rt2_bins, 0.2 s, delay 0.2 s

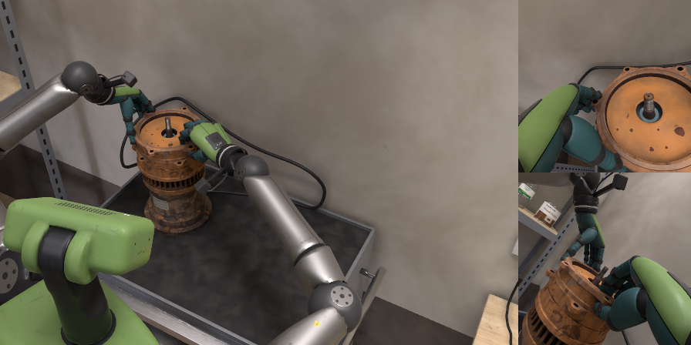R 503 321 272, 6 71 -70, 7 69 72, 16, tips 15 35 123, 20 65 126, 4 66 126, -12 67 121, -27 61 109. L 477 465 272, 13 -26 -96, -86 -50 2, 92, tips 15 7 124, 23 -106 124, 2 -95 126, -12 -100 122, -28 -99 105. Camera -129 -533 1124, 53 53 -66, 71 -71 1

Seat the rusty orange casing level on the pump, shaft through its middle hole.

0 128 128 127 127 128 128 247 126 107 138 128 143 134 128 137 132 128 132 129 128 128 128 128 128 128 128 128 128 42 130 147 126 132 111 125 124 124 128 128 127 128 128 128 128
